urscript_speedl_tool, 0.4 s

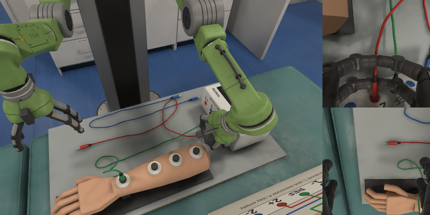R -291 452 300, 0 100 0, 93 0 37, 126, tips 18 -74 147, 18 74 147, -18 74 147, -18 -74 147. L 156 569 377, -17 90 40, -31 -43 85, 0, tips 18 5 130, 18 -4 130, -18 -12 129, -18 9 129. Base. Camera 612, 0 76 65, 100 0 0

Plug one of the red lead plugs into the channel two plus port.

speedl(in_tool([0.000, 0.000, 0.000, 0.00, 0.00, 0.00]), a=5) # right
rq_move(0) # right
set_thumb([0.000, 0.000, 0.000]) # right
set_index([0.000, 0.000, 0.000]) # right
set_middle([0.000, 0.000, 0.000]) # right
set_ring([0.000, 0.000, 0.000]) # right
speedl(in_tool([-0.024, 0.000, 0.002, 0.00, 0.00, 0.00]), a=5) # left
rq_move(255) # left
set_thumb([0.000, 0.000, 0.000]) # left
set_index([0.000, 0.000, 0.000]) # left
set_middle([0.000, 0.000, 0.000]) # left
set_ring([0.000, 0.000, 0.000]) # left
set_base([0.000, 0.000, -0.002])
